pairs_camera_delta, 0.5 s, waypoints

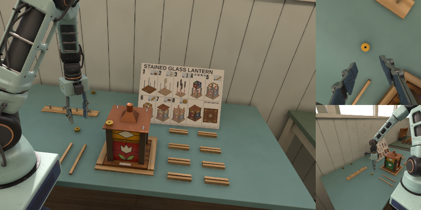R -347 48 956, -8 86 51, 74 -29 61, 54. Base. Camera 657, 8 -85 -51

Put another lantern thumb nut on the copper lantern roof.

position x=-21 y=+19 z=+34 rotation rx=+1.4 ry=-7.2 rz=-4.2 | base forward=+0 left=+0 turn_left=+0.0
